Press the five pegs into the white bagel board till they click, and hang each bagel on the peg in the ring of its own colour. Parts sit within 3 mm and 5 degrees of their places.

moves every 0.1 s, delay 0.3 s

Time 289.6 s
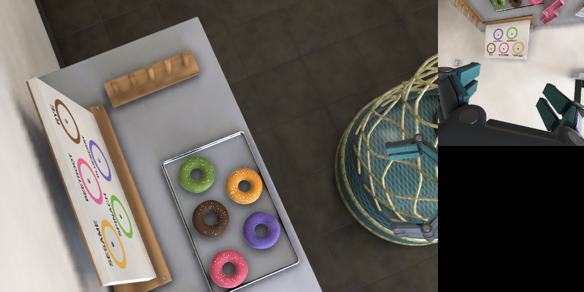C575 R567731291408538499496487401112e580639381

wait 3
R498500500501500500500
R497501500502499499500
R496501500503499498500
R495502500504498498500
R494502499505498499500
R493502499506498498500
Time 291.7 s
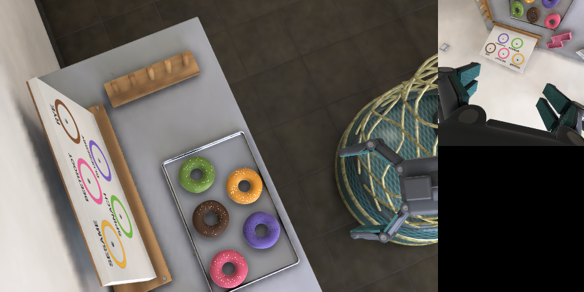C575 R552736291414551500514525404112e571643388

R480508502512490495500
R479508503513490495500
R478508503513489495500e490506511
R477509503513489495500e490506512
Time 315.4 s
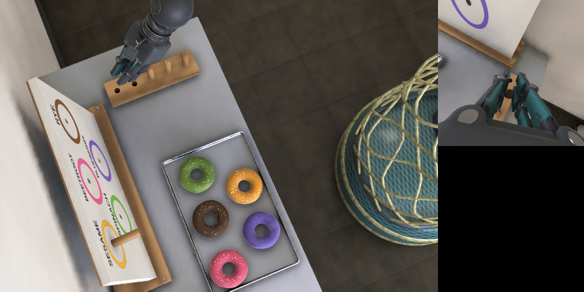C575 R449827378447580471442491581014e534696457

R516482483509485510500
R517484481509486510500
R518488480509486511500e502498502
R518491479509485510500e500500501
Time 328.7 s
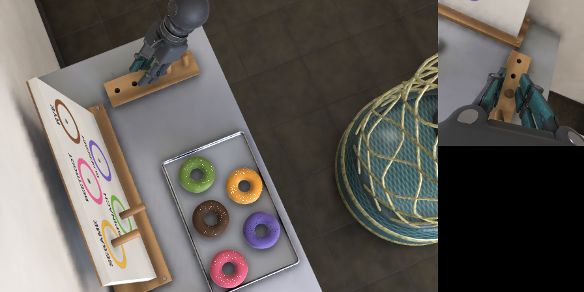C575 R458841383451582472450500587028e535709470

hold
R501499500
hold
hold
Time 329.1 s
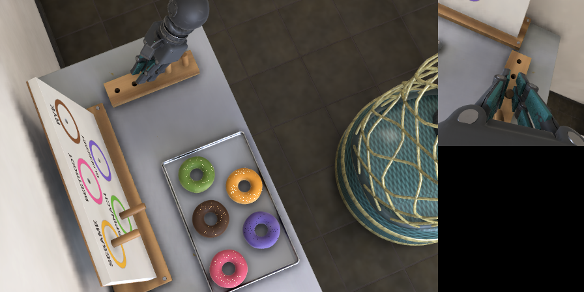C575 R458841383451582472450500587015e534709470

hold
R500489499
R500478499500499501500
R502469498503496503500
R503466497506491506500e510474500
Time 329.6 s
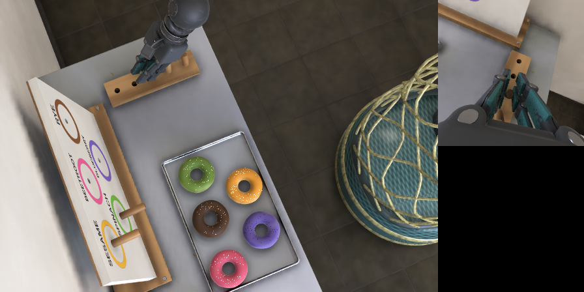C575 R458841383451582472450500587014e535709470

R503468496508488509500e510478502
R504473495509486510500e509480502
R504474493509486510500
R506475491509486510500
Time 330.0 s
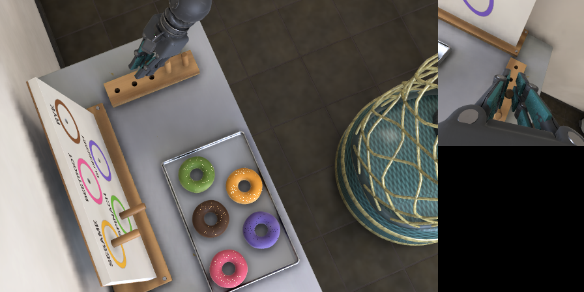C575 R459829382449581471444494583014e538699470

R508476489509486510500
R509477488508485511500
R509479486509485511500
R509480485509486510500e505489497
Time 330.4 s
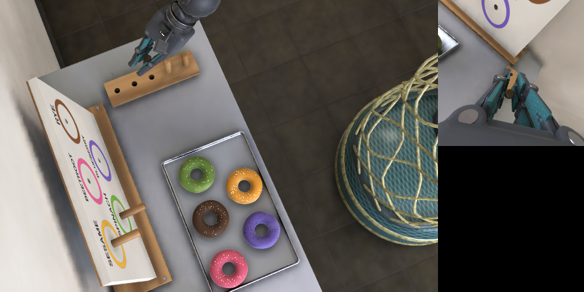C575 R461818380443577471431474568014e541691469

R511482483509486510500e504489496
R511482482508486510500e503489494
R512484480508485510500e502489492
R511486480509485510500e502490490
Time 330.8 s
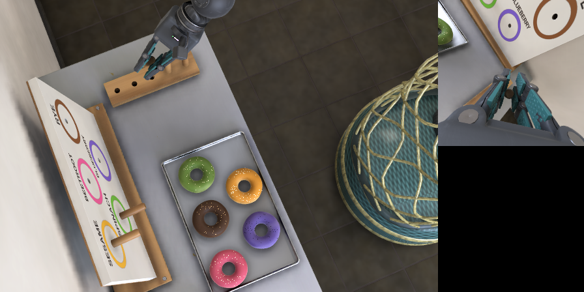C575 R465809374438572468424455547014e544685468

R511487479509486511500
R510488478509486511500
R511490477509485510500
R510491476509485510500
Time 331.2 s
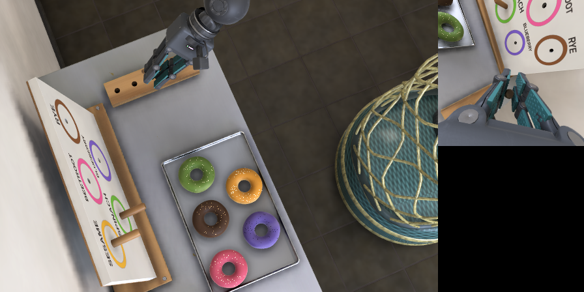C575 R469802367435567464424441526014e545680465

R509492475508486510500e497495485
R508493474508486510500e497497485
R506495475508486510500
R505496474509485510500
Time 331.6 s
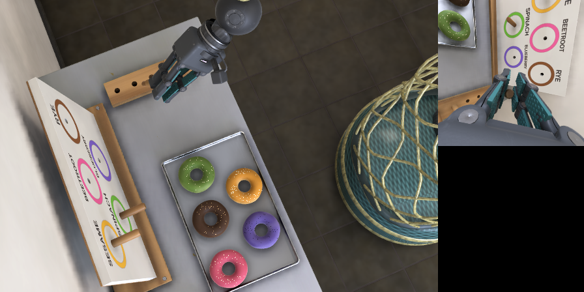C575 R474797356434562458433426498014e545676458

R504497473509485510500
R502498472509485510500
R499499473508486511500e494501479
R496500474508486511500e493503480
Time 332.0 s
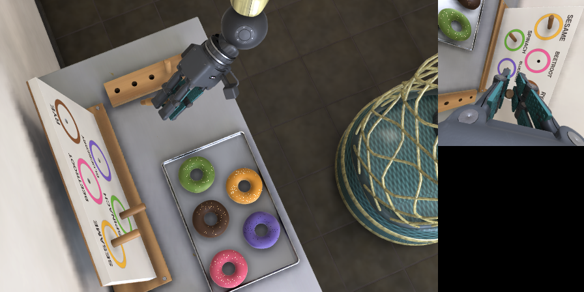C575 R476795347434558452445419478014e544673449

R493501474508486510500e493504480
R490502475509485510500e494505480
R487503477509485510500e494507483
R484503479508486510500
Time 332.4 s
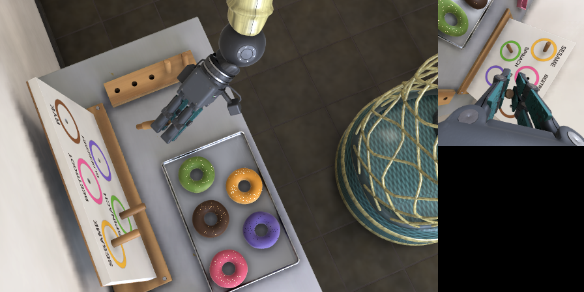C575 R476794335436555446465417457014e542673439

R483503482508486511500e494506480
R482504484508486510500e495506481
R482503486507488508500e494509488
R484503489506491507500e493511495
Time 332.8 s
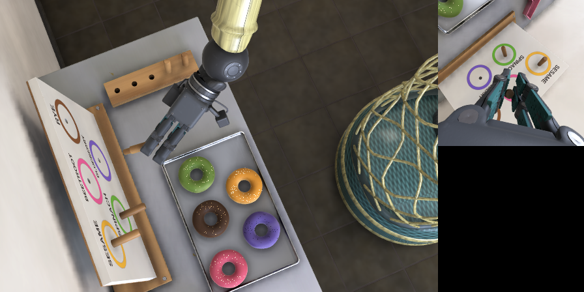C575 R470796323442553439492421439014e539675431

R486502492503495505500e494511498
R486502494502497502500e495510498
R488502494e495509498
R490501494
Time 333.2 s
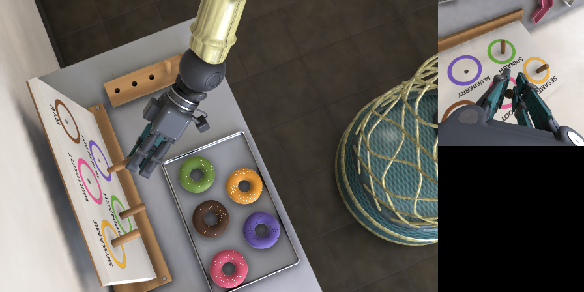C575 R463797317446553434514429431014e536679425

R494501497
hold
hold
R500499500
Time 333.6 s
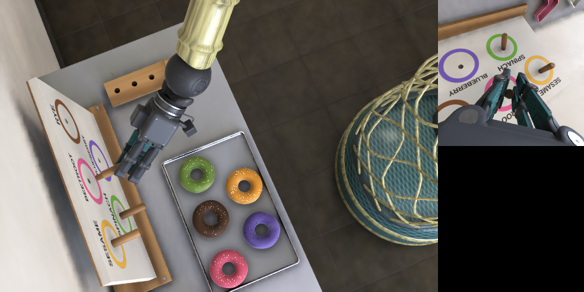C575 R457798314447553434517430430014e534683424

hold
hold
hold
hold
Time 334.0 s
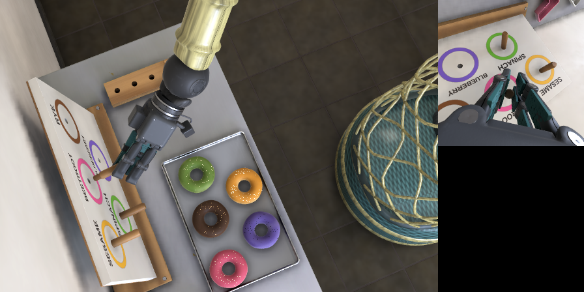C575 R456798314447553434517430430014e534683424

R496501498500500501500
R491502496
R490502496
R491502496
R491501496
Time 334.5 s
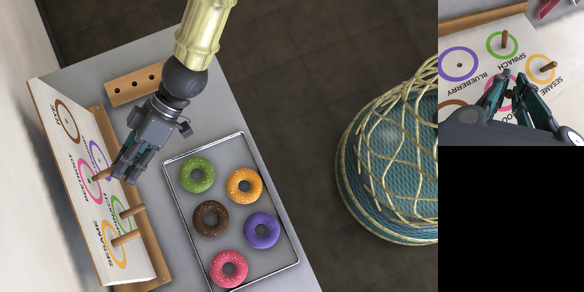C575 R455799314447553434517430430014e533684424

R491501495
R489501494
R488501494
R489501495
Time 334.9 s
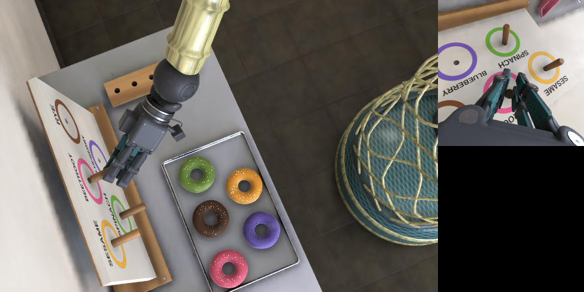C575 R451800313447553434517430430014e532687422

R491501496499500501500
hold
hold
hold
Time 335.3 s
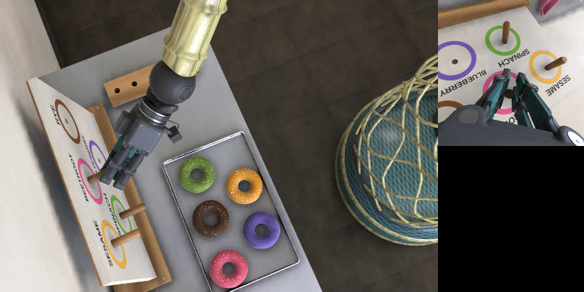C575 R450800312447553434517430430014e531688422

R493501496
R496500497
R499500499
R501499500
R502499500
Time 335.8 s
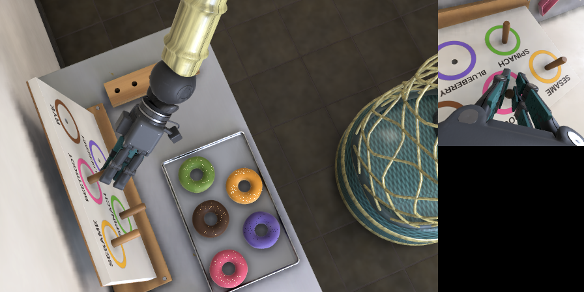C575 R450800312447553434517430430014e531688422

hold
hold
R502499500500500500513
hold
hold
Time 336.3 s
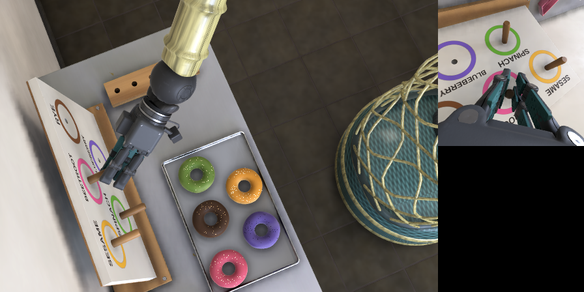C575 R450800312446552434517430431014e531687422

hold
R505499502
R514497505e504492505
R525494510499501499500e508484507
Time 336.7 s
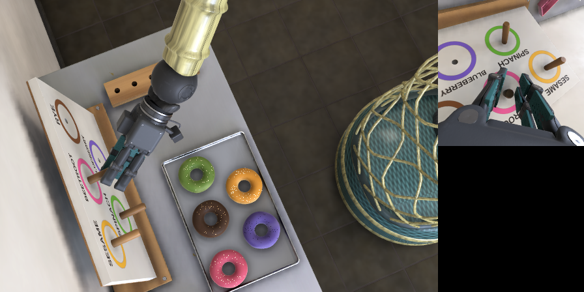C575 R451800312446552434517430431027e532687422

R534493515498504498500e513476507
R534493517496507495500
R529495515494511492500
R522496514492513490500
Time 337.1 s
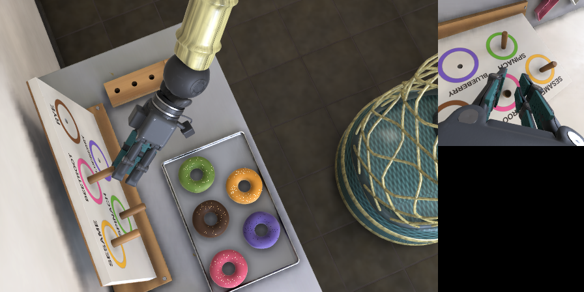C575 R458798315446552434516429431027e534683424

R519496514492514489500
R518495516492514489500
R517495518492514489500e508489513
R514495520492514489500e507492517
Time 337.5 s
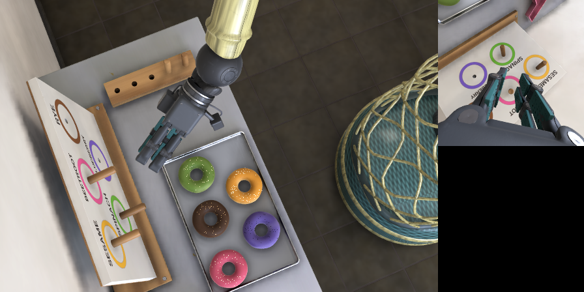C575 R470796322442552438496422438027e539675426

R511497522492514489500
R508497523492514489500
R507498523492514489500
R504499524492514489500
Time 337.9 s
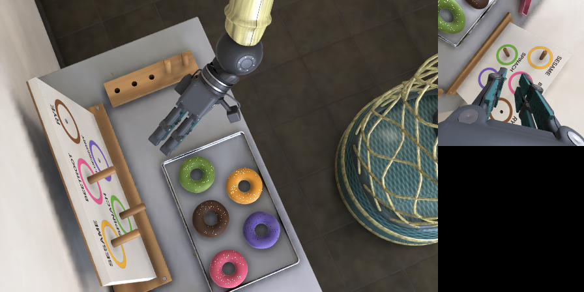C575 R477794330438555444471418451027e542670432

R501500525492514489500e504501523
R498502524492514490500
R496503524492514490500
R495504523492514489500
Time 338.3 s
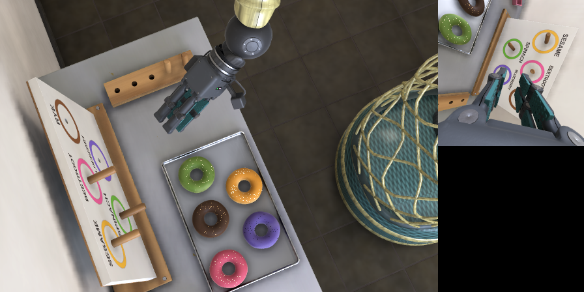C575 R479793341436558450449419470027e545668440

R494505523492514489500
R493507523492514490500e501506518
R492508523492515489500e501508517
R492509522492515489500e501507515
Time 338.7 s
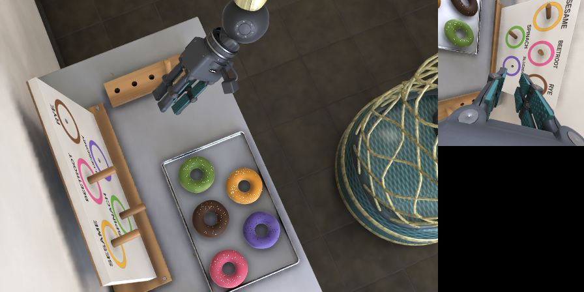C575 R477795351436563456433426493027e547669449

R493510520492514490500e500506512
R493511519492514490500e499507511
R493512519492514490500
R494514519492514489500
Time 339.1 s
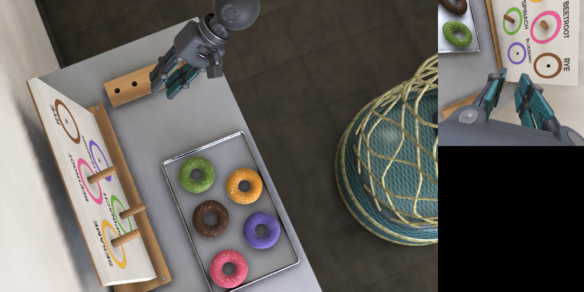C575 R474799361437568461423438517027e547672457

R494516519492514489500
R494516518492514489500
R495517517492514490500
R496517516492514490500
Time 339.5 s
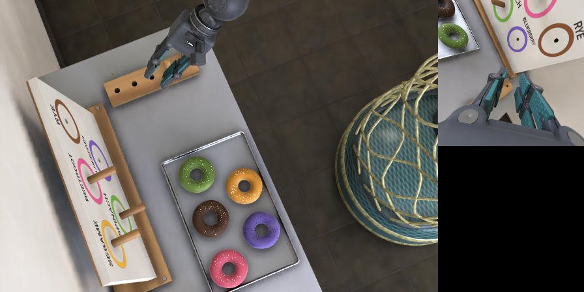C575 R471804370441573465421455541027e547675461

R497518516492514489500
R498519515492514489500e496513509
R499520514492514490500e496515510
R500520513492513490500e496513507
